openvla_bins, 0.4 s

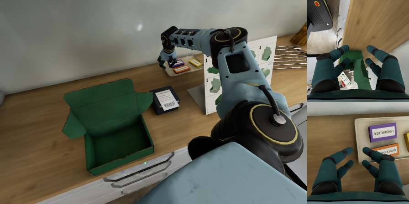R 81 -230 834, 2 31 95, 96 -27 7, 21, tips 19 -19 131, 19 19 131, -19 18 131, -19 -18 131. L -411 228 328, 21 17 96, -66 -71 26, 39, tips 18 28 131, 19 -27 131, -19 -27 131, -19 27 131. Base. Head -44 50. Camera 568, 0 -64 -77

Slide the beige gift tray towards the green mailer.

129 134 137 128 128 128 48 128 128 128 128 128 128 128 128 128 128 128 128 128 128 128 128 128 128 89 128 128 128 128 128 128 128 128 128 128 128 128 128 128 128 128 128
